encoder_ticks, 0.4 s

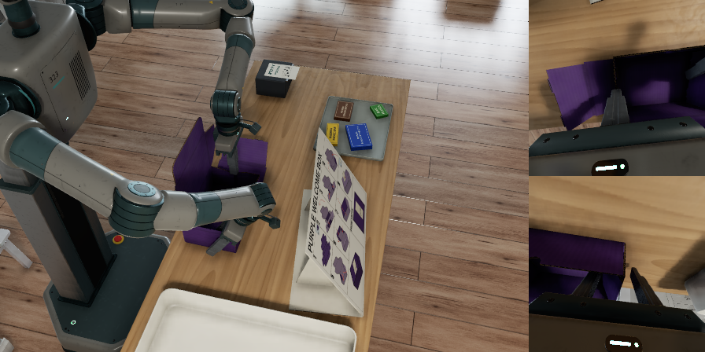R joints 85 21 -118 74 -61 81 46, 544 -147 30, -53 1 -85, -2 -100 0, 65. L joints 82 28 -100 111 77 -79 -95, 528 88 76, 1 -1 -100, 1 -100 1, 0. Torso joints 832. Base. Camera 984 -1036 1345, -21 65 -73, 96 26 -4
3014,2288,710,2896,1356,2972,2570,65,2979,2370,905,3308,2929,1151,969,0,832,0,0,2048

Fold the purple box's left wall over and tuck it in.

3014,2287,710,2893,1357,2974,2569,25,2971,2368,900,3302,2925,1154,966,0,831,0,0,2048
